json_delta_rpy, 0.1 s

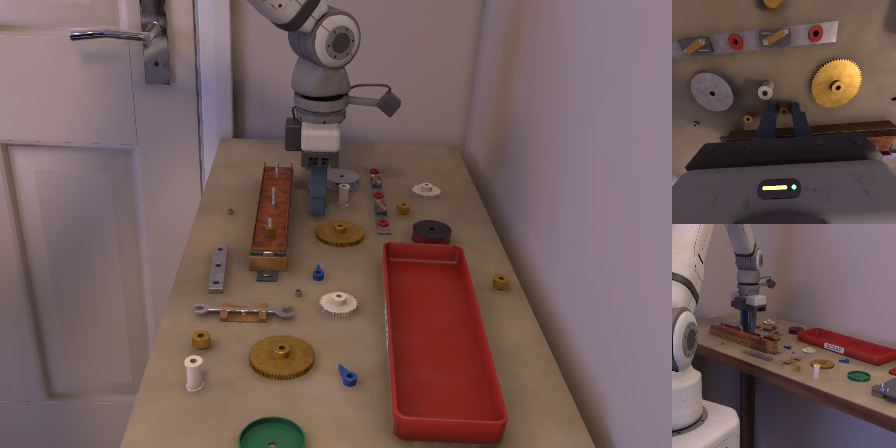R 598 163 14, 0 0 -100, -25 -97 0, 22. Base. Camera 367 -687 444, 26 85 -47, 96 -27 5

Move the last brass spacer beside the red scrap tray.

{"arm": {"position": {"x": -0.1, "y": 0.0, "z": 7.0}}}
